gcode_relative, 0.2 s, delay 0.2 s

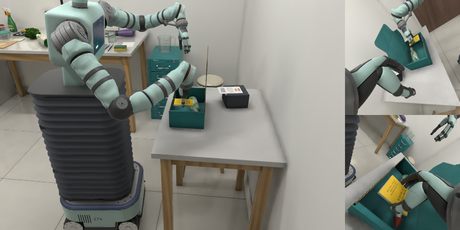R 474 -111 841, 0 0 -100, 12 99 0, 55, tips 12 6 104, 19 73 105, 3 74 105. L 480 213 977, 0 0 -100, -40 92 0, 54, tips 13 -6 104, 17 -73 106, 4 -73 105. Base. Camera 445 -1207 1420, -2 86 -51, 100 1 -1

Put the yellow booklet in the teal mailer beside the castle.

T1 G91 G1 X-0.1 Y-0.4 Z-30.1 A0.0 B0.0 C0.0 S40.3
T2 G91 G1 X0.0 Y0.0 Z0.0 A0.0 B0.0 C0.0 S54.7
